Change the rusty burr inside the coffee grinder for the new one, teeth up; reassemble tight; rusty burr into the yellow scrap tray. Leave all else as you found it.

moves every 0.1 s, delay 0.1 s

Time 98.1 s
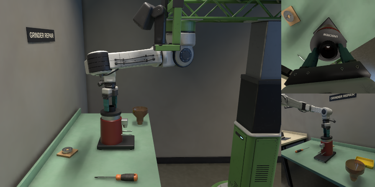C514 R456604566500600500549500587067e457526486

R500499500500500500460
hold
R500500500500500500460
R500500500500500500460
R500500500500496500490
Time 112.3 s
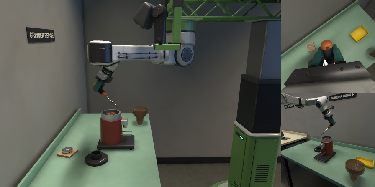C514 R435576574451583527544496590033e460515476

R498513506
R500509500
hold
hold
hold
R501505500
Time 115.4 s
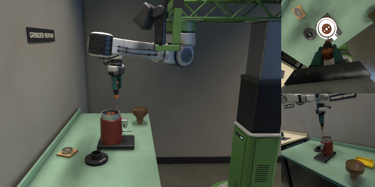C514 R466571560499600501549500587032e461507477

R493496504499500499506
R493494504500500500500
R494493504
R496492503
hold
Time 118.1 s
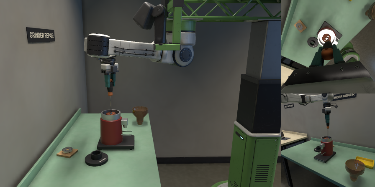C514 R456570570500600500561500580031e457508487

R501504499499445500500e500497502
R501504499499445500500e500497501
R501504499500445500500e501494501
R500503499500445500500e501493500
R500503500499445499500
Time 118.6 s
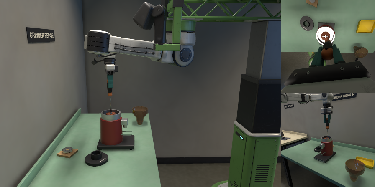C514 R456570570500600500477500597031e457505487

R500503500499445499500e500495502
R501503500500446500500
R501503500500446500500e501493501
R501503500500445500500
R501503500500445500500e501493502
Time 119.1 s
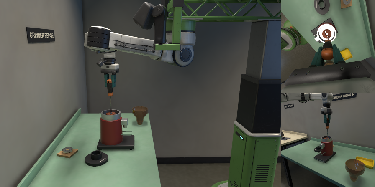C514 R456570570500600500403500524031e458501488

R500503500500445500500e501492502
R500503500500445499500e501492504
R500503500500445500500
R501503500500445500500e502490503
R500503500500445500500
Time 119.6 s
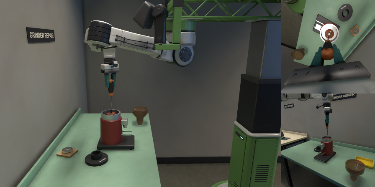C514 R456570570500600500428500430031e458496489

R500503500500445500500e502490504
R500503500500446500500
R500503500500446500500e502490504
R500503500500445500500e500500501
R500503500500445500500
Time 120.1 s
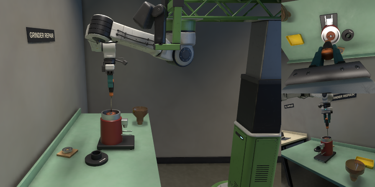C514 R456570570500600500520500402031e460491490

R499502500500449500500
R499498500500467500500
R500494500500491500500
R500493500500520500500
R501496500500542500500e498507498
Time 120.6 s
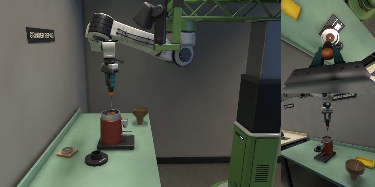C514 R456570570500600500577500436031e460490490

R500499500500552500500e498508498
R501500500500554500500
R500500500500554500500
R500499500500553500500e498509497
R500499499500554500500
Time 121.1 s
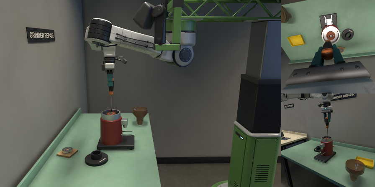C514 R456568570500600500497500400031e459496488

R501500500500554500500e498509499
R501501500500554500500
R500499500500554500500e498510500
R500499499500554500500e499508499
R500500499500554500500
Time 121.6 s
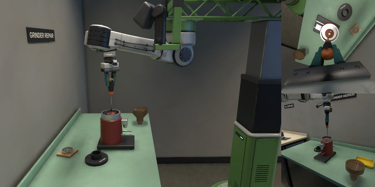C514 R456568570500600500414500448031e458501488

R500500500500554500500e499507498
R500500500500554500500
R500499500500554500500e499506500
R500500500500554500500
R500499500500554500500e499506500
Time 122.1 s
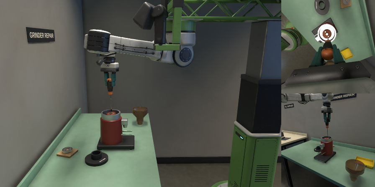C514 R456568569500600500406500535031e457505487

R500500501500554500500
R500500500500554500500e499506501
R500500500501555500500e500505499
R500499500501555500500
R500499500500554500500e500504500
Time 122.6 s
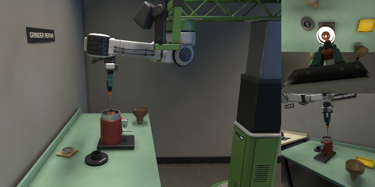C514 R456569569500600499479501598031e457509487

R500500501500554500500
R501500501500550500500e499505502
R501504500500532500500
R500508500500508500500
R500507500500480500500
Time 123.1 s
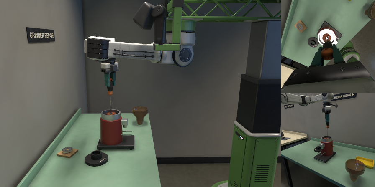C514 R456569570500600500567500574031e456511487

R500503499500458500500e501497499
R500503499500447500500
R500503499500445500500e500497501
R501503500499445500500
R501503500499445500500e500494500
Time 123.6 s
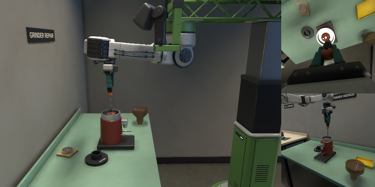C514 R456570570500600500507500600031e456511487

R501503499500444500500
R500503499500444500500e501495499
R500503500500445499500
R500503500499445499500e500495502
R501503500500445500500
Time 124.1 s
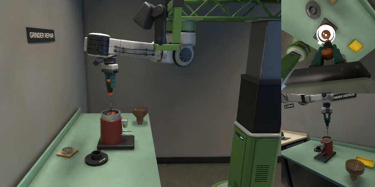C514 R456570569500600500420500560031e457508487

R501503500500445500500e500496502
R501503500500445500500
R500503500500444500500e501492501
R500503500500444500500
R500503500500445500500e501494501
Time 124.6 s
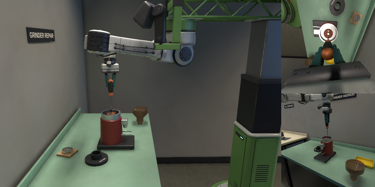C514 R456570570500600500407500464031e457504487

R500503500500445500500
R500503500500445500500e501492502
R500503500500445500500
R500503500500444500500e501492502
R500503500500444500500
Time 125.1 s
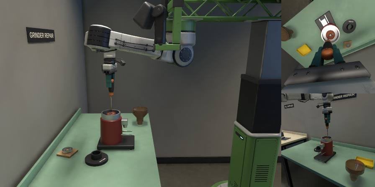C514 R456570570500600500479500402031e458500488

R500503500500445500500e502490502
R500503500500445500500
R500503500500448500500
R500503500500467500500
R500503500500487500500
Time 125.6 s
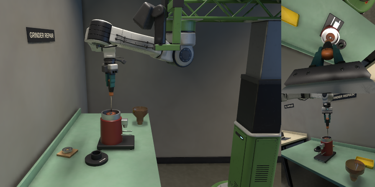C514 R456570570500600500570500429031e459496489

hold
hold
R500498499e501496500
R500494500500503500500e501495499
R500493500500522500500e500500499
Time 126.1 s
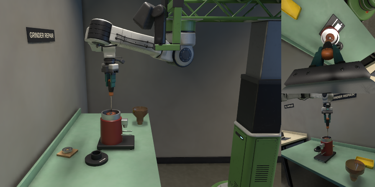C514 R456570570500600500578500437031e459495489

R500496500500542500500e499507498
R500499499500552500500e498511499
R500499500500554500500
R501500500500554500500e498509499
R501500500500554500500
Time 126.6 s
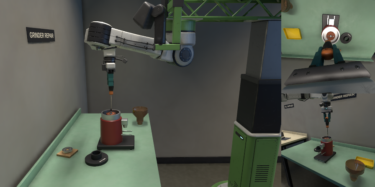C514 R456568570500600500517500401031e458498488

R501500500500554500500e499507498
R500500499500554500500
R500499500500554500500
R500499500500554500500e499506500
R500500500499554500500
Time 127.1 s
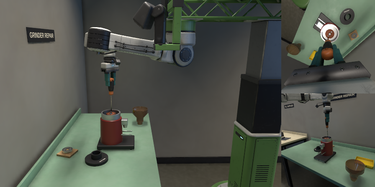C514 R456568570500600500426500432031e457503487

R500500500500554500500
R500500500500554500500e499507499
R500500499500554500500
R500500500500554500500e499506500
R500500500500554500500
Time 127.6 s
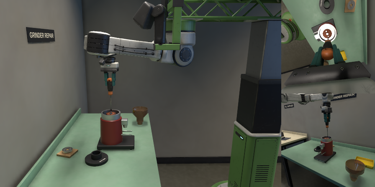C514 R456568569500600500403500526031e457507487

R500499500500554500500e500503499
R500499500500554500500
R500499500500554500500e500504499
R500499500500554500500
R500500500500554500500e499506501
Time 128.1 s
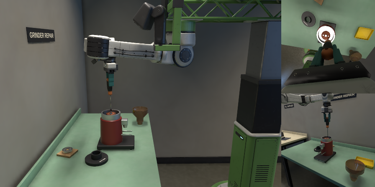C514 R456568569500600500469500595031e457510487

R500500501501554500500e500504499
R501500501500554500500
R501500500500551500500e500504500
R500504500500532500500
R500508499500508500500
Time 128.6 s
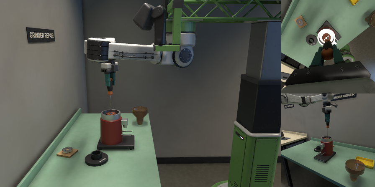C514 R456568570500600500563500578031e456512487

R500506500500480500500
R500503500500458500500e500498499
R500503500500447500500
R500503500500445500500
R500503500500445500500e500499501
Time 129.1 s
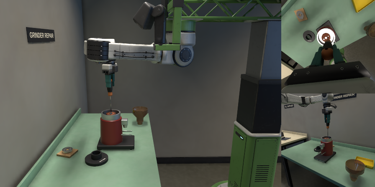C514 R456570570500600500527500596031e456513487

R500503500500445500500
R501503500500445500500e501494500
R501503500500445500500
R501503500500445500500
R500503500500444500500e500496499
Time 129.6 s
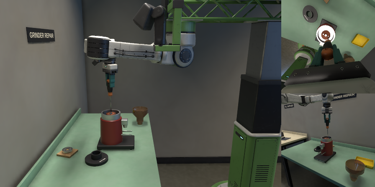C514 R456570570500600500441500581031e457511487

R500503500500444500500
R500503500500445500500
R500503500500445500500e500497502
R500503500500445500500
R500503500500445500500e501493501
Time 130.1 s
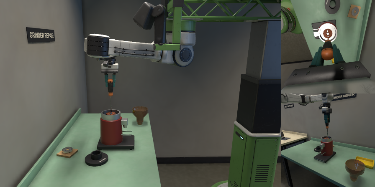C514 R456570570500600500401500484031e457508487

R500503500500445500500
R500503500500444500500
R500503500500445500500e500495503
R500503500500445499500
R500503500500445499500e501491502
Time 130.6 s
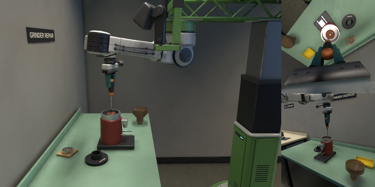C514 R456570570500600500461500408031e457505487

R500503500500445500500
R500503500500444500500
R500503500500444500500e501493502
R500502500500448500500
R500498500500467500500
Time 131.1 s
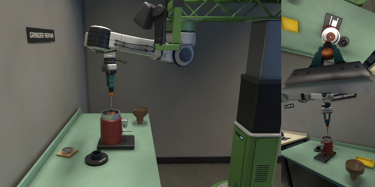C514 R456570570500600500548500412031e458501488

R500494500500491500500
R500493500500520500500
R500496500500542500500e499504500
R501499500500552500500e499505500
R501499500500554500500
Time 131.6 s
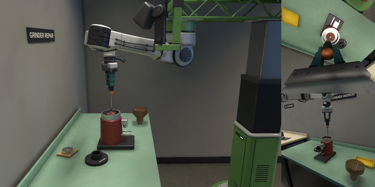C514 R456568570500600500554500416031e458500488

R501500500500554500500
R500500500500554500500e499506500
R500500500499554500500
R500499500500554500500
R500500500500554500500e499508499
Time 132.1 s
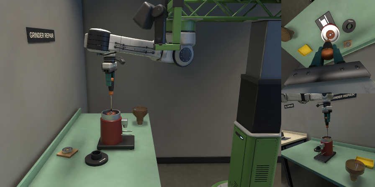C514 R456568570500600500459500409031e457504487

R500500499500554500500
R501500500500554500500e499506501
R500500500500554500500
R500499500500554500500e500503499
R500499500500554500500
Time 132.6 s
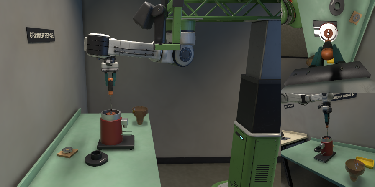C514 R456568570500600500401500486031e457509487

R500499500500554500500e499505500
R500499500500554500500
R500500500500554500500e500503498
R500501500500554500500
R500499500500554500500e500503499
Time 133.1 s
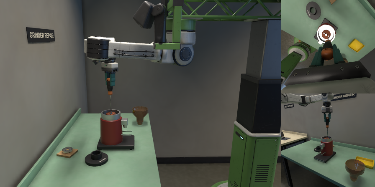C514 R456568570500600500435500576031e456511487

R500499500500554500500
R500500500500554500500e500503499
R500500501500554500500
R500499500500554500500e499504500
R500499500500551500500
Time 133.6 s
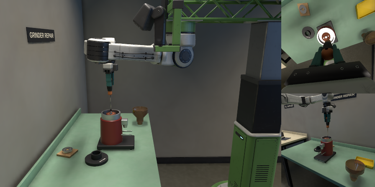C514 R456568570500600500529500596031e456513487

R500500500500532500500
R501501500500512499500
hold
hold
R500504500
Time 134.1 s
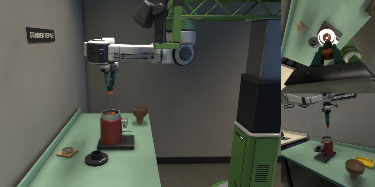C514 R456568570500600500570500571031e456515487

R500508500500496500500
R500506500500478501500
R500503500500458501500e500501500
R500503500500448500500
R500503500500445500500
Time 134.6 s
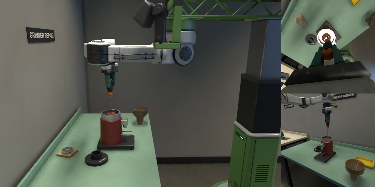C514 R456570570500600500553500584031e456516487

R500503499500445501500
R500503499500445500500
R500503500500445500500
R500503500499445500500
R501503500499445500500
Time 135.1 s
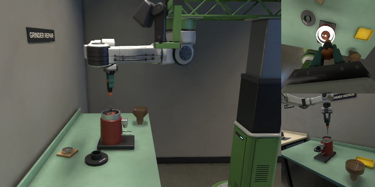C514 R456570570500600500449500586031e456518487

R501503499500445500500
R501503499500445500500
R500503500499445500500
R500503500499445500500
R500503500499445500500
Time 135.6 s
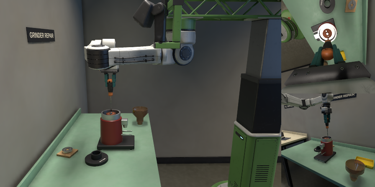C514 R456570570500600501400500503031e456520487

R500503499500445500500
R500503500500445500500
R500503500499445499500
R500503500499445499500
R501503499500445500500
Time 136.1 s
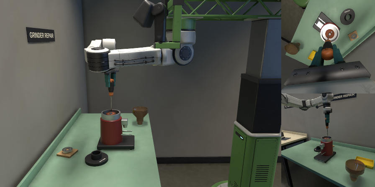C514 R456570570500600500444500417031e456523488

R501503500500445500500
R500503500500445499500
R500503500500446499500
R500503500500446499500
R500502500500449499500
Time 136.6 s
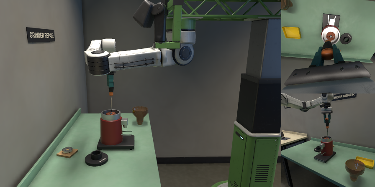C514 R456570570500600500539500408031e456527489

R501498500500467500500
R501494500500491500500
R501493500500520500500
R500496500500542500500
R500499500500552500500
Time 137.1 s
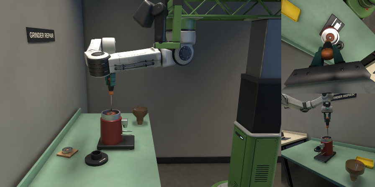C514 R456568570500600500574500432031e456528489

R500499500500553500500
R501499500500554500500
R501500500499554500500
R501500500499554500500
R500500500500554500500
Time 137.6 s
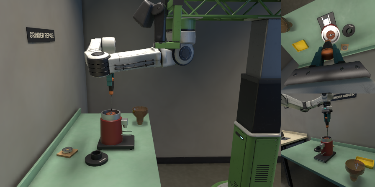C514 R456568570500600500478500403031e456528490

R500500499500554500500
R500500499500554500500
R500499500500554500500
R500499500500554500500
R500499500500554500500
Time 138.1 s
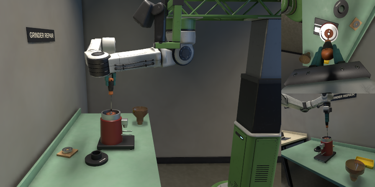C514 R456568570500600500406500466031e456528489

R500500500500554500500
R500500500500554500500
R500500500500554500500
R500499500500554500500
R500499500500554500500
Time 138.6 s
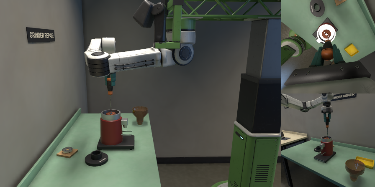C514 R456568570500600500421500561031e456528489

R500500500500554500500
R500500500500555500500
R500499500500555500500
R500499500500554500500
R500500500500554500500
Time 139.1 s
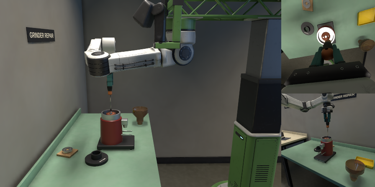C514 R456568570500600500510500600031e456528489

R500501500500550500500
R500504501500532500500e499458493
R500508501500508499500e499459494
R500505499500479500500
R500503499500457500500
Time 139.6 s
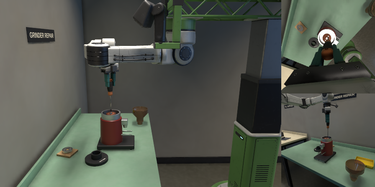C514 R456569570500600499570501571031e456517488

R500503499500447500500
R500503499500445500500e500500499
R501503499500445500500
R501503499500445500500
R500503500499445500500e499500501
